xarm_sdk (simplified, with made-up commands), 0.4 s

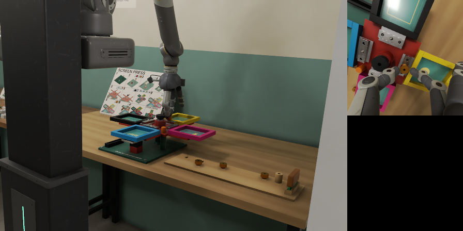R 601 114 938, 0 0 -100, 93 38 0, 25, tips 0 -26 176, 30 123 159, 0 23 178, -30 125 157. Base. Camera -595 -775 1267, 79 57 -22, 59 -80 5
arm.set_servo_cartesian([601.1, 114.3, 938.4, -180.0, 0.2, 112.0])
arm.set_gripper_position(138)
arm.move_thumb(0.0, -25.6, 176.3)
arm.move_index(30.3, 122.7, 158.8)
arm.move_middle(0.0, 22.5, 178.2)
arm.move_ring(-30.3, 124.8, 156.7)
base.move(0.0, 0.0, 0.0)

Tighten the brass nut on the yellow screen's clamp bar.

arm.set_servo_cartesian([599.3, 115.8, 938.5, -179.9, 0.3, 165.5])
arm.set_gripper_position(136)
arm.move_thumb(0.0, -25.5, 176.1)
arm.move_index(30.3, 125.2, 156.4)
arm.move_middle(0.0, 22.9, 178.1)
arm.move_ring(-30.3, 125.1, 157.2)
